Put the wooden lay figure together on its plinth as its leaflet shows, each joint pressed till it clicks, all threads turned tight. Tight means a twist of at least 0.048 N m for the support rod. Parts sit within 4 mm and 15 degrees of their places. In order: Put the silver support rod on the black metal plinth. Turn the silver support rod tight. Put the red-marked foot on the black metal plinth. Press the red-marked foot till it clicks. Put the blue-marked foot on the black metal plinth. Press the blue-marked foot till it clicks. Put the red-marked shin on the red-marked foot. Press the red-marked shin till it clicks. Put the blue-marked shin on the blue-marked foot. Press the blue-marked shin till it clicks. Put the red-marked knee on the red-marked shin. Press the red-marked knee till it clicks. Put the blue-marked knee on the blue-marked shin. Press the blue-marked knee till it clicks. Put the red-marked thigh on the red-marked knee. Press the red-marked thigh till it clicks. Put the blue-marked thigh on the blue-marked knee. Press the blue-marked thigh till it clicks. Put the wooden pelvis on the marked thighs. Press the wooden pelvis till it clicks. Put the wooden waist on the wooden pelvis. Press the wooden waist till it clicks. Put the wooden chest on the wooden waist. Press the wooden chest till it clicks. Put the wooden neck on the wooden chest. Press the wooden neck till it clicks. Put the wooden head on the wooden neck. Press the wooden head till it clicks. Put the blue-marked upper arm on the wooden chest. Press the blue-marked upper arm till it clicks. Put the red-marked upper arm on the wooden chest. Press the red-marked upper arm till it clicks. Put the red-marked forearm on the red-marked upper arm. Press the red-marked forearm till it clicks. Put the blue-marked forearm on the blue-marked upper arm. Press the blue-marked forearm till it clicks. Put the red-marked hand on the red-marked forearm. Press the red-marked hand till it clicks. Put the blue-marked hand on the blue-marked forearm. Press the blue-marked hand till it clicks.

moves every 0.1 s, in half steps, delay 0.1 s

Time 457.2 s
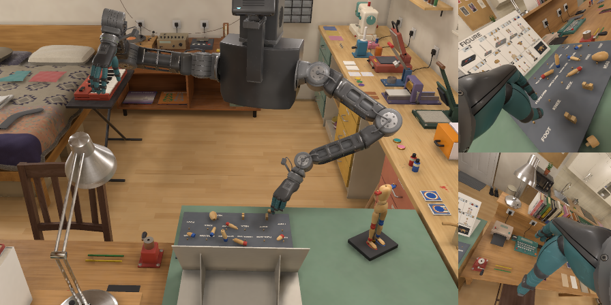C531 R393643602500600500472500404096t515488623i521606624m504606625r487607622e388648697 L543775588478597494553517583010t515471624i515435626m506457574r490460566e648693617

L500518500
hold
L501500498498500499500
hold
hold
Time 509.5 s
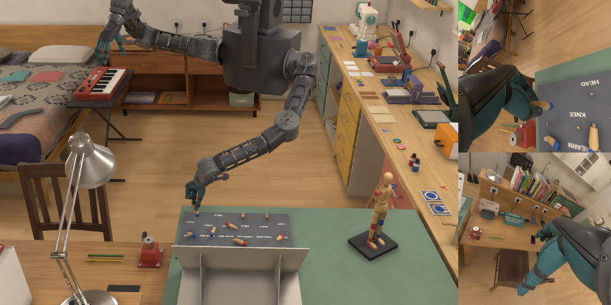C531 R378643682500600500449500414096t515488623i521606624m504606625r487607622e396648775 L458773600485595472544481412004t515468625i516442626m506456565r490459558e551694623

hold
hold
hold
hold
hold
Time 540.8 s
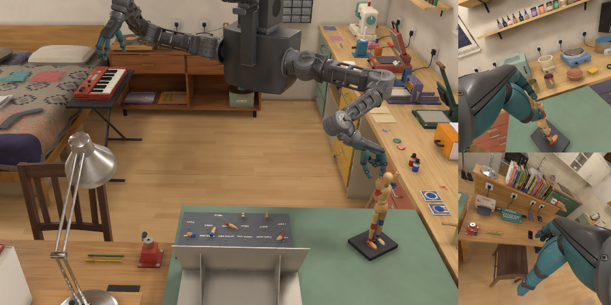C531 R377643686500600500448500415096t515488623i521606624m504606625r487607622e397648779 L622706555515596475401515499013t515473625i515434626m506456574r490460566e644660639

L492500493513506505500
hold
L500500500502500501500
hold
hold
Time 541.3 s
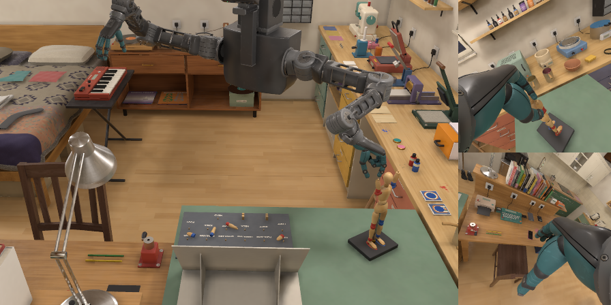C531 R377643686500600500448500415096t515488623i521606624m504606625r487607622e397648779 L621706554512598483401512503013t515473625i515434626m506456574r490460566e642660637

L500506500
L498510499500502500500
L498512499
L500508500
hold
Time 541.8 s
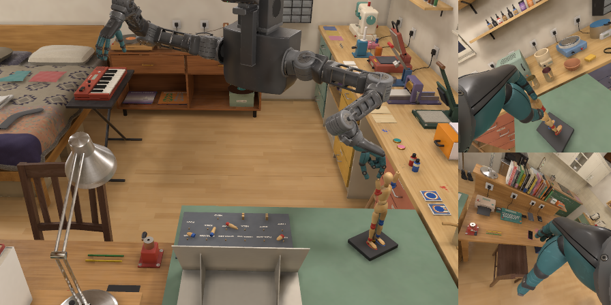C531 R377643686500600500448500415096t515488623i521606624m504606625r487607622e397648779 L620708554511598483401512504013t515473625i515434626m506456574r490460566e642661637

hold
hold
L498504499
L498508499
hold
hold
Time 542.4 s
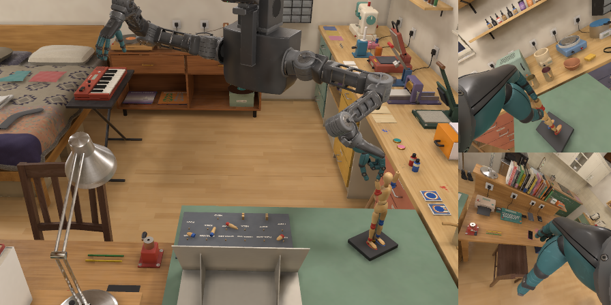C531 R377643686500600500448500415096t515488623i521606624m504606625r487607622e397648779 L620709554512598483401512504013t515473625i515434626m506456574r490460566e642661637

hold
L502506501
L502510501i500499500
hold
Li500497500
Li499496500
hold
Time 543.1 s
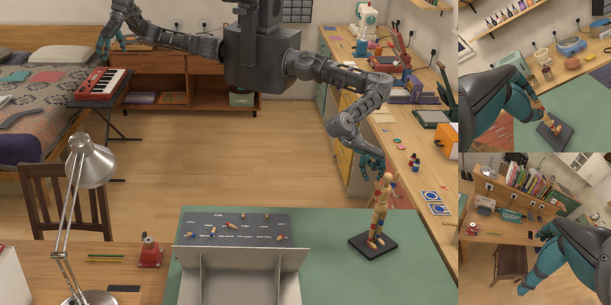C531 R377643686500600500448500415096t515488623i521606624m504606625r487607622e397648779 L621709553512598482401513504012t515473625i516436625m506456574r490460566e642661637

hold
Li499496501
L500510500
L501512503
L501514503i499496501
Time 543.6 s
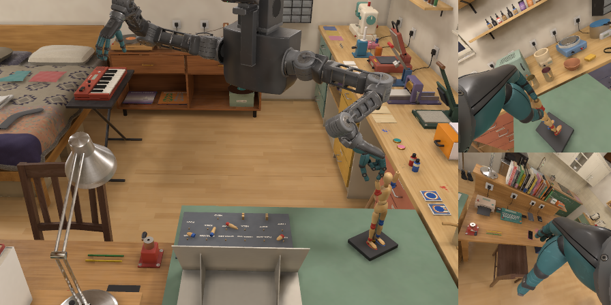C531 R377643686500600500448500415096t515488623i521606624m504606625r487607622e397648779 L621709553512598482401513504013t515473625i515434625m506456575r490460566e642661637

hold
L501514503
Li498495502
Li498494502
hold
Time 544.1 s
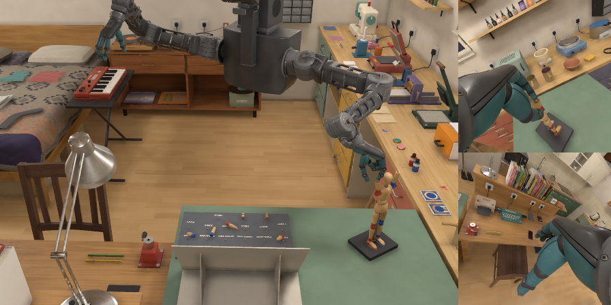C531 R377643686500600500448500415096t515488623i521606624m504606625r487607622e397648779 L621709553512598482401513504012t515473625i515436625m506456574r490460566e642661637

L500516504i498492502
L502520505
hold
Li498491502
hold
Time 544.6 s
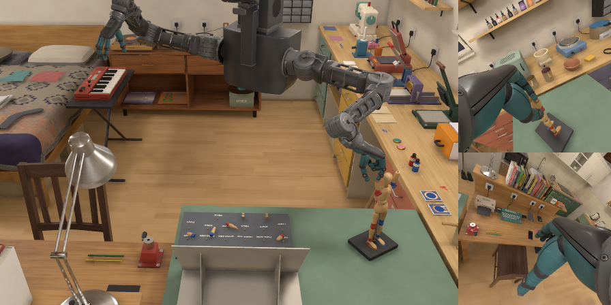C531 R377643686500600500448500415096t515488623i521606624m504606625r487607622e397648779 L621709553512598481401513504012t515473625i515436625m506456574r490460566e643661637

Li498490501
hold
L498512504t500502500i498487501
L498498504i498487501
L497490501i498488501
L500488500
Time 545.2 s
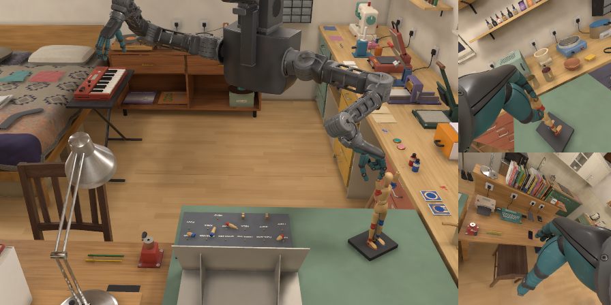C531 R377643686500600500448500415096t515488623i521606624m504606625r487607622e397648779 L621709554512598483401513504020t515475625i514423626m506456575r490460566e642661637

L482492504501508503500i501505500
L449506514502524501500i501508500
L423520520502536501500i501508500
L416534521504540502500i501505499
L419542520504540502500
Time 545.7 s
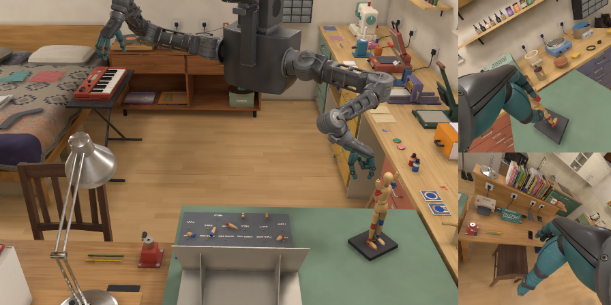C531 R377642686500600500448500415096t515488623i521606624m504606625r487607622e397648779 L608711557507598482404511524017t515475625i515430626m506456574r490460566e643661638

L419546520504540502500
L419546520503540504500
L422548519504540502500
L422548519504540502500
L422550519504540502500e489512487
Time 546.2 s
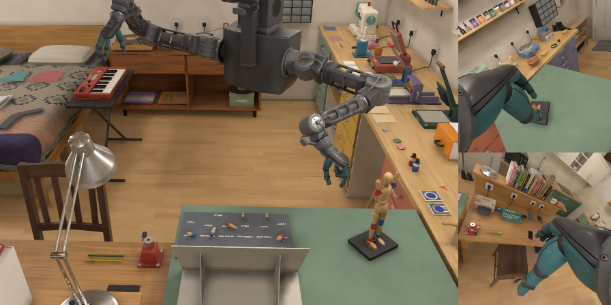C531 R377643686500600500448500415096t515488623i521606624m504606625r487607622e397648779 L587723562500599484418509557017t515475625i515431625m506456574r490460566e641664636

L422550519502540501500
L422548517502540501500
L422552519504540502500
L422552517504540500500
L422552517503540499500
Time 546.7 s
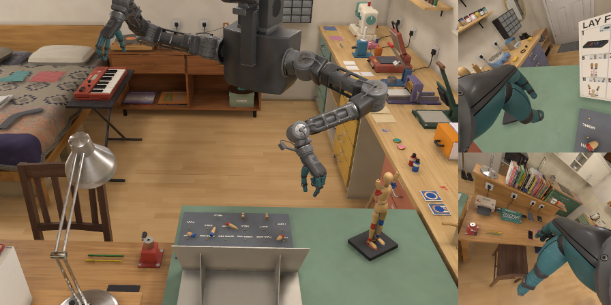C531 R377643686500600500448500415096t515488623i521606624m504606625r487607622e397648779 L567736567494599488442506582017t515475625i515431625m506456574r490460566e636669632

L422552517502540501500
L424552518502540501500
L424554518503540499500
L422552517503540499500e469524481
L422552517503540499500
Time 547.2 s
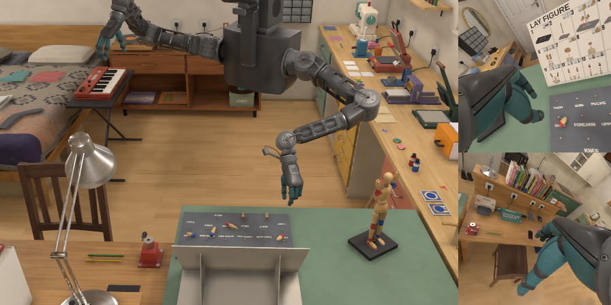C531 R377643686500600500448500415096t515488623i521606624m504606625r487607622e397648779 L547749572491599493474504597017t515475625i515431625m506456574r490460566e629677628

L423552515503540499500
L424556518503540499500
L424556518503540499500
L424554518503540499500
L425556516503540499500
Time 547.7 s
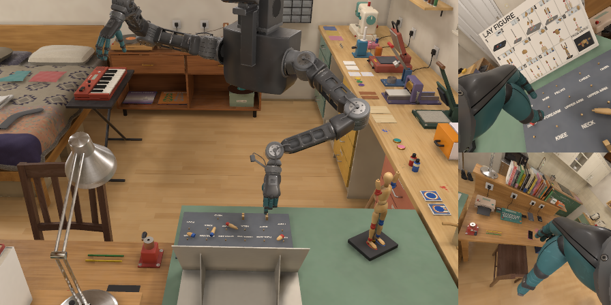C531 R377643686500600500448500415096t515488623i521606624m504606625r487607622e397648779 L528763577491600499510502600017t515475625i515431625m506456574r490460566e619685624

L427556517501540498500
L427558517501540498500e449530489
L427558517501538498500e447528489
L433556514500536500500e447524489
L442554514500534500500
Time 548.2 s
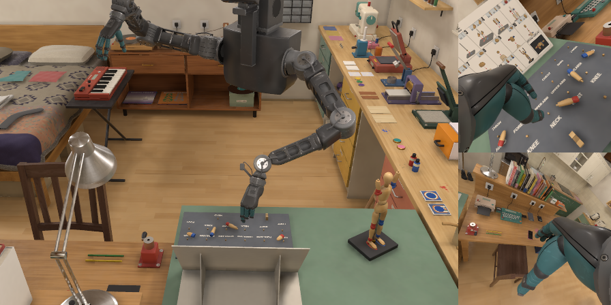C531 R377643686500600500448500415096t515488623i521606624m504606625r487607622e397648779 L510778582493600503542500591017t515475625i515431625m506456574r490460566e606693621

L456546510501528498500
L469532506501520498500
L485518503500512500500
hold
hold
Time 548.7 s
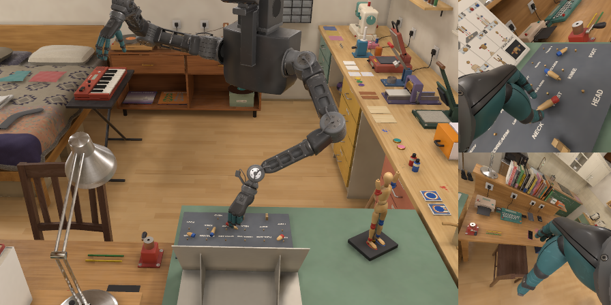C531 R377643686500600500448500415096t515488623i521606624m504606625r487607622e397648779 L503785583494600505556500583017t515475625i515431625m506456574r490460566e599696620

L500500500
hold
L500502500
L497504501
L495508504
L493508505
L493510505
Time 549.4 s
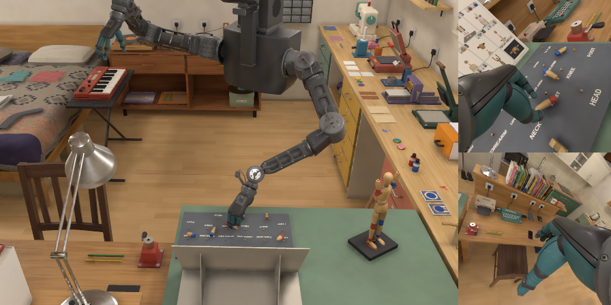C531 R377643686500600500448500415096t515488623i521606624m504606625r487607622e397648779 L502786584494600505556500583017t515475625i515431625m506456574r490460566e599697621

L494508503
L494510506500498500500
L494510506
L493510505
L496510503
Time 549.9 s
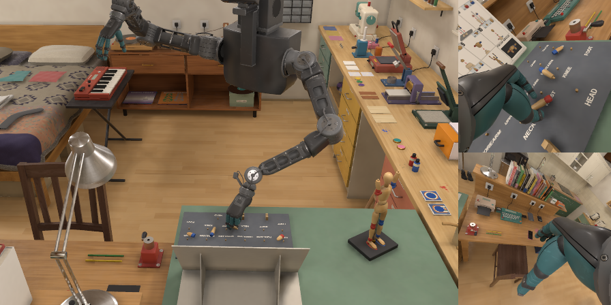C531 R377643686500600500448500415096t515488623i521606624m504606625r487607622e397648779 L501789585494600505555500583017t515475625i515431625m506456574r490460566e597699621

L498510499
hold
L500500500
hold
hold
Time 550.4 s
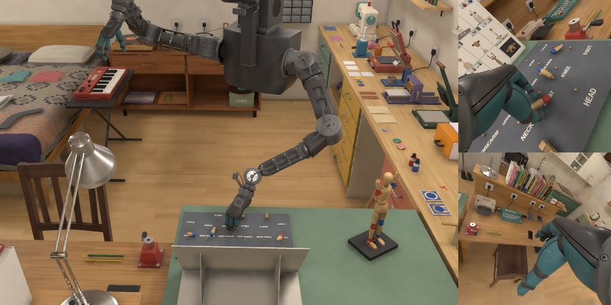C531 R377643686500600500448500415096t515488623i521606624m504606625r487607622e397648779 L500790585494600505555500583017t515476625i515431625m506456574r490460566e596699621

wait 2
Lt500499499
Lt500494499i500504500
Lt500495500
Li500504500
Lt500497500i500504500
Lt500496500i500504500
Lt500496500i500504500
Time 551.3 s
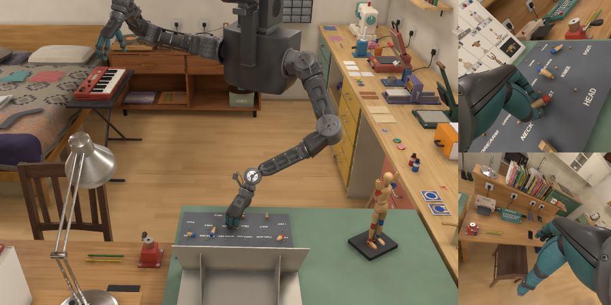C531 R377643686500600500448500415096t515488623i521606624m504606625r487607622e397648779 L500790585494600505555500583009t515470624i516436625m506456574r490460566e596699621

Lt500496500i500505500
Lt500496500i500505500
Lt500495500i501505500
Lt500497499i501503499
Lt500493497i501507497m500500497r500500497
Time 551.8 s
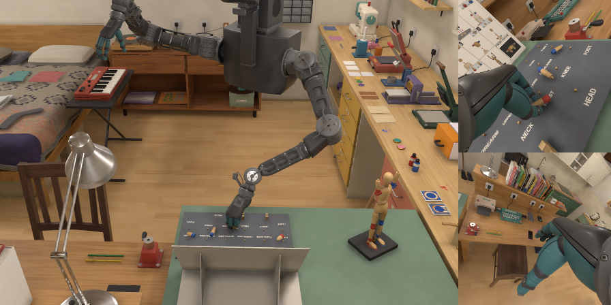C531 R377643686500600500448500415096t515488623i521606624m504606625r487607622e397648779 L500789585494600504555500583003t515466625i516440626m506456574r490460566e596699621

hold
L500500500t501491498i501508498m500500497r500500497
L500496500m500500497r500500497
L500488500m500500497r500500497
L500474500t501492498m500500497
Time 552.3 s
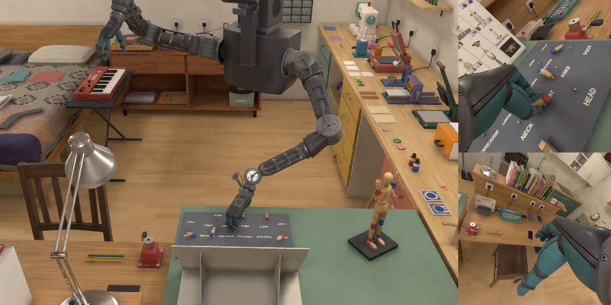C531 R377643686500600500448500415096t515488623i521606624m504606625r487607622e397648779 L500789585494600505555500583002t515465625i516441626m506456570r490460562e597699621

L500464500m500500497r500500497
L500462500
L502470501m500500497r500499498
L500482500
L500492500
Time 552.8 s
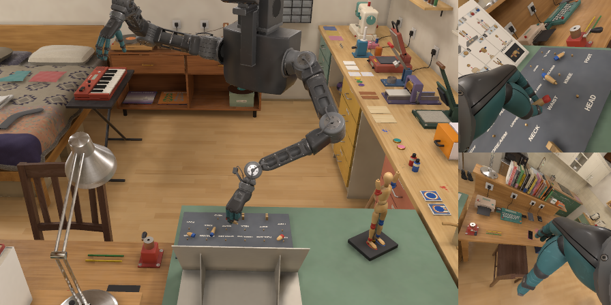C531 R377643686500600500448500415096t515488623i521606624m504606625r487607622e397648779 L501781585494600504556500583002t515465625i516441626m506456566r490459558e599696620

Lm500500498r500499499
hold
hold
L510488499497500496500
L523472494493498492500
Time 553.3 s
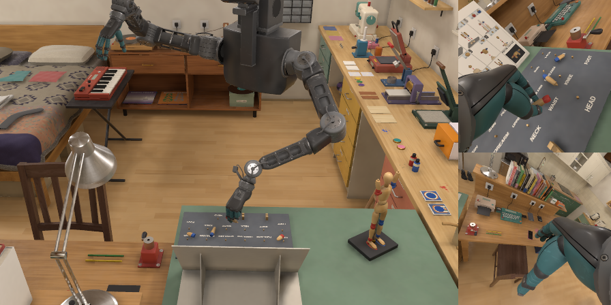C531 R377643686500600500448500415096t515488623i521606624m504606625r487607622e397648779 L501780585495600504555500583002t515465625i516441626m507456564r490458557e600695620

L545450488487494482500
L562436486484492475500
L576428482481492472500e538454493
L583430481482492470500
L586432480483492468500
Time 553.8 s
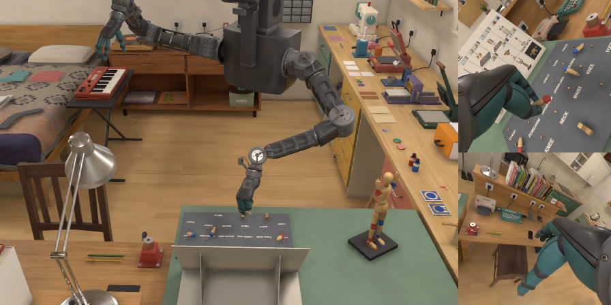C531 R377642686500600500448500415096t515488623i521606624m504606625r487607622e397648779 L518765581515598490551501586002t515465625i516441626m507456564r490458557e609686619

L586434480483492468500
L587436479483492468500
L587436479483490468500
L588438480483490468500
L588438480484490466500e528466506
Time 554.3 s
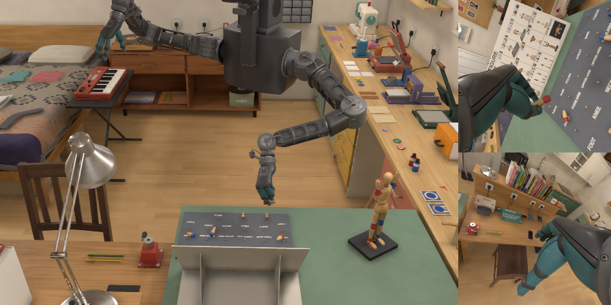C531 R377643686500600500448500415096t515488623i521606624m504606625r487607622e397648779 L541748575541588478545502590002t515465625i516441626m507456564r490458557e619678621

L589440478484490466500
L588438477484492466500
L591442479484492466500
L591442479487490466500
L592444477487490466500
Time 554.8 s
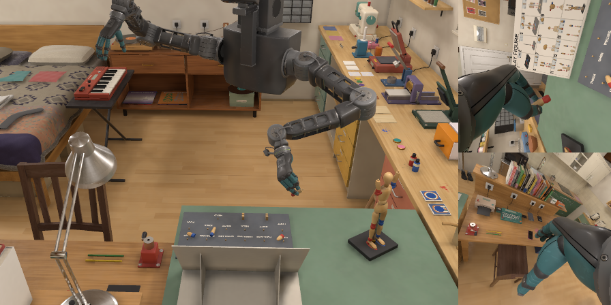C531 R377643686500600500448500415096t515488623i521606624m504606625r487607622e397648779 L565732569566569471538502592002t515465625i516441626m507456564r490458557e627671625

L590444476487490466500
L592444477487490466500
L590444476487490466500
L593446475487490466500
L595448476489490467500
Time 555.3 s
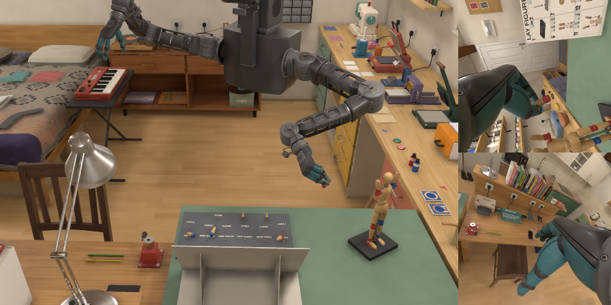C531 R377643686500600500448500415096t515488623i521606624m504606625r487607622e397648779 L588717563585543471531503595002t515465625i516441626m507456564r490458557e635666630

L596448474489490467500t502492498
L595448476489492467500
L593452475489492467500
L589458478490492467500
L579468479493492471500
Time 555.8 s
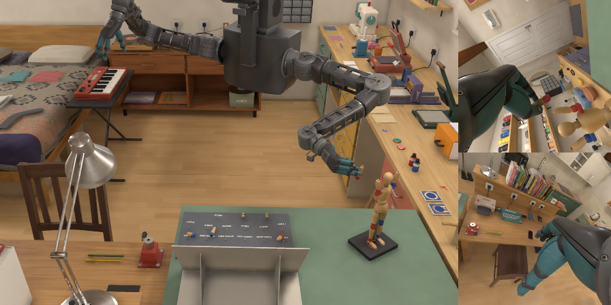C531 R377643686500600500448500415096t515488623i521606624m504606625r487607622e397648779 L612703556596514475525504597002t516465625i516441626m507456564r490458557e643662638

L569476483494494477500
L551488486495494484500
L530496491497496489500
L514500496
hold
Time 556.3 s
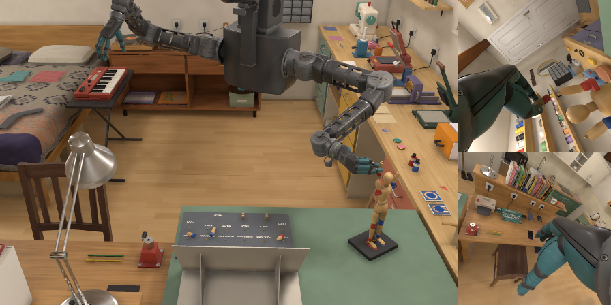C531 R377643686500600500448500415096t515488623i521606624m504606625r487607622e397648779 L624700553598500479521504598002t516465625i516441626m507456564r490458557e645662640

hold
hold
L500504500501500498500
L500508500504500497500
L499512502505500498500
L499512502507500499500
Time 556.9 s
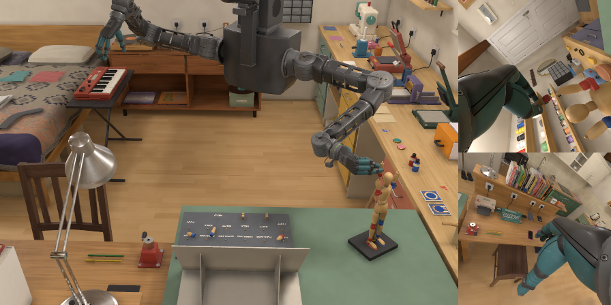C531 R377643686500600500448500415096t515488623i521606624m504606625r487607622e397648779 L624701553598500479521502598002t516465625i516441626m507456564r490458557e645662640

L498512504508502498500
L499510502
L500510500503500499500
L500508500
L500510500
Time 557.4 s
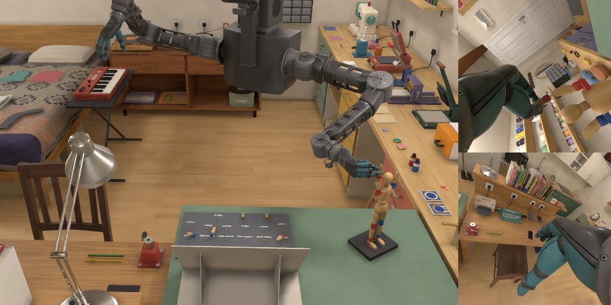C531 R377643686500600500448500415096t515488623i521606624m504606625r487607622e397648779 L624703554598500478522498598002t516465625i516441626m507456564r490458557e644662640

L500512500
L500512500
hold
L500504500
hold
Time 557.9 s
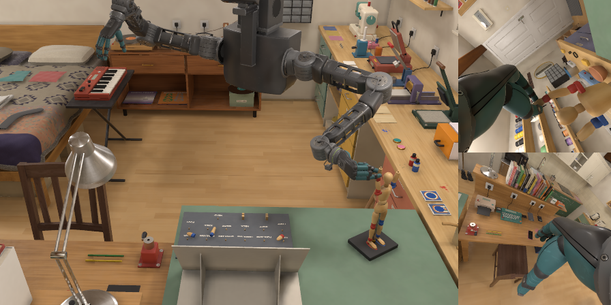C531 R377643686500600500448500415096t515488623i521606624m504606625r487607622e397648779 L624706554598500478522498598002t516465625i516441626m507456564r490458557e644663639

L500500500
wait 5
Lt501493498
Lt500497499i500504499
Lt500501500i500499500
Lt500502500i500497500
Lt500504500i500495500
Lt500506500i499494500m500500502r500501503
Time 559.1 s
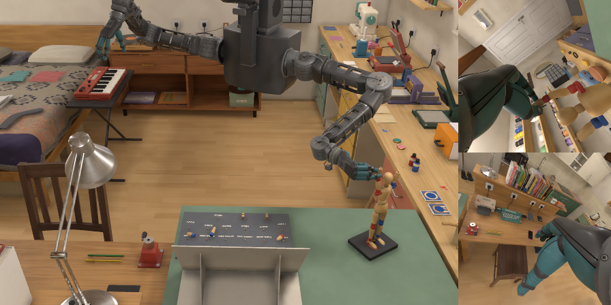C531 R377643686500600500448500415096t515488623i521606624m504606625r487607622e397648779 L624706554598500478522498598006t515468625i516438626m507456564r490458557e644663639

Lm500501505r500501505
Lt500503500i500498500m500501504r500501506
Lm500502505r500501505
Li500501499m500501504r500501504
hold
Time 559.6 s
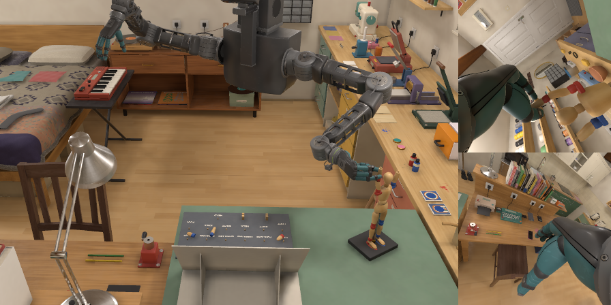C531 R377643686500600500448500415096t515488623i521606624m504606625r487607622e397648779 L624706554598500478522498598011t515472625i515434626m507458570r490460564e644663639

L491498504t500499500m500500502
L479494509m500499502
L470490513
L469486515
L477488513m499499502
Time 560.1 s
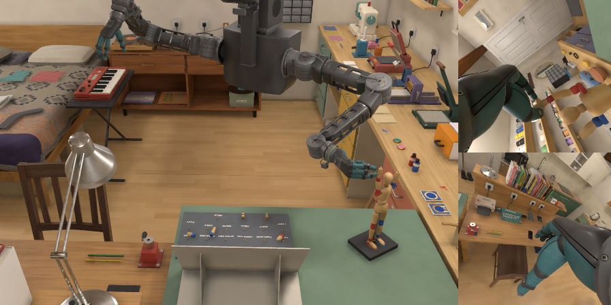C531 R377643686500600500448500415096t515488623i521606624m504606625r487607622e397648779 L619704556598500478522498598011t515471625i515434625m507457573r490460566e643663638

hold
L497500501
hold
hold
Li500499500
Lt517493499i499487501m500500505r500500502
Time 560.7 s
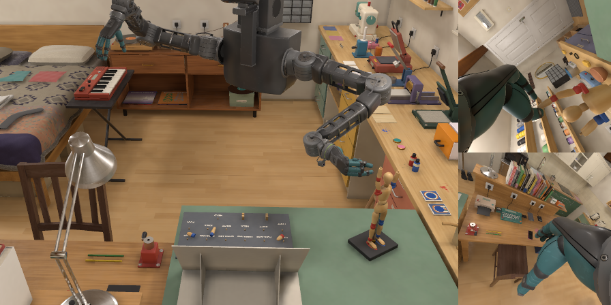C531 R377643686500600500448500415096t515488623i521606624m504606625r487607622e397648779 L617703557598500478522498598011t515472625i515434625m506457574r490460566e643663638

Lt540476490i501460497m499485536r499500518
Lt550457475i503441485m497439551r496472549
Lt534444461i509440474m498397524r493420546
Lt504445457i509461476m500409497r493401516
Lt488463471i508481484m501449480
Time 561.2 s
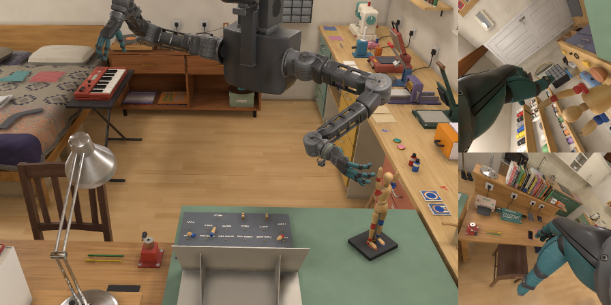C531 R377643686500600500448500415096t515488623i521606624m504606625r487607622e397648779 L617703557598500478522498598035t570415589i522364604m503365617r484392620e643663638

Lt489483485i505493492m501486489r499468483
Lt494494496m500492492r500490491
L500498500t497498499r500494494
L500496500499496506500r500495495
L501492498498490512500
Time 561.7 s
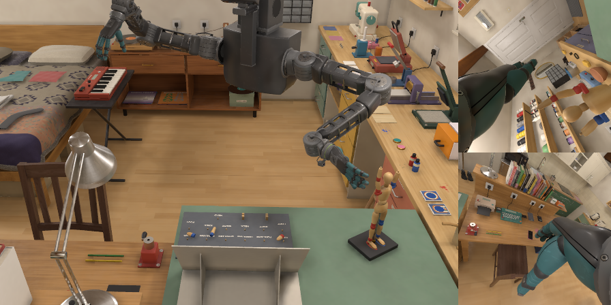C531 R377643686500600500448500415096t515488623i521606624m504606625r487607622e397648779 L617703557598501479521498598029t556396574i527357596m504347602r482357599e643663638

L503486495497484519500t501500500
L506482494496480525500t500500501
L509484491494478528500
L512486491492476532500t500501500
L516490488490476531500t500500499
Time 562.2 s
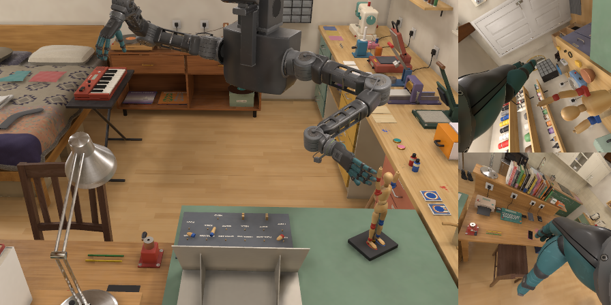C531 R377643686500600500448500415096t515488623i521606624m504606625r487607622e397648779 L619700556598521495504505600029t555396575i527357596m504347602r483355598e641663636

L516494488488478530500
L517498489488478530500t500499500
L517500489486478531500
L520500488484478530500
L519504490482478529500
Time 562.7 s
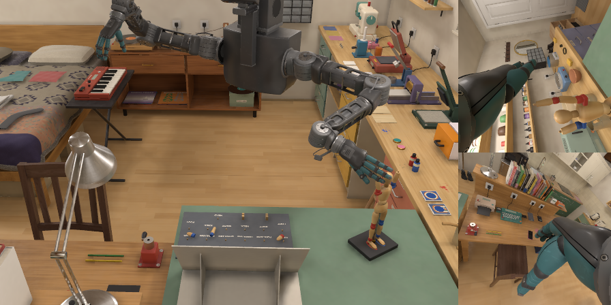C531 R377643686500600500448500415096t515488623i521606624m504606625r487607622e397648779 L623701553588547510481515597029t556396574i527357596m504347602r483355598e640662635

L519504490481480526500
L516506491481480526500
L518506492479480527500
L518508492477480526500
L517510493475482525500
